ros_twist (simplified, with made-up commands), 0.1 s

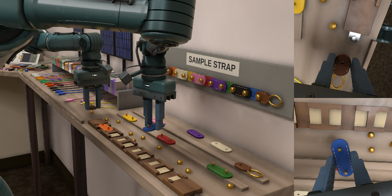R 417 -167 58, 0 0 -100, -28 96 0, 27. L 368 149 37, -1 1 -100, -100 0 1, 28. Base. Camera -35 -928 359, 48 84 -25, 87 -49 0

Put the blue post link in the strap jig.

right_twist: {linear: {x: -0.048, y: -0.115, z: 0.003}, angular: {x: -0.05, y: 0.04, z: -1.36}}
right_gripper: {position: 0.020}
left_twist: {linear: {x: -0.035, y: -0.262, z: -0.006}, angular: {x: 0.00, y: 0.00, z: 0.00}}
left_gripper: {position: 0.027}
cmd_vel: {linear: {x: 0.000, y: 0.000}, angular: {z: 0.00}}
